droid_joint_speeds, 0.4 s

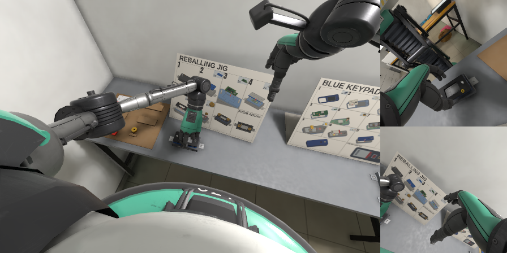R joints 76 48 -68 128 -127 95 -108, 419 -101 391, 0 0 -100, 100 0 0, 96, tips 15 -12 123, 21 106 124, 4 106 125, -13 107 122, -28 104 102. L joints 48 17 -68 61 74 -106 -140, 380 112 75, 0 1 -100, 100 -3 0, 61, tips 15 -9 124, 24 -85 125, 7 -85 126, -10 -40 64, -21 -39 58. Torso joints 440. Base. Camera 68 17 665, 51 13 -85, 25 -97 0

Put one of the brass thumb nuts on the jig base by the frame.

[0.00, -0.01, 0.00, 0.00, 0.00, 0.01, 0.00, 0.00, 0.000, 0.000, 0.000, 0.000, 0.000, 0.000, 0.000, 0.000, 0.000, 0.000, 0.000, 0.000, 0.000, 0.000, 0.000, -0.07, 0.23, 0.16, 0.24, 0.11, -0.01, 0.26, 0.58, 0.000, -0.031, 0.000, 0.000, 0.031, 0.000, 0.000, 0.031, 0.000, 0.000, 0.000, 0.004, 0.000, 0.000, 0.002, 0.000, 0.000, 0.000, 0.000]
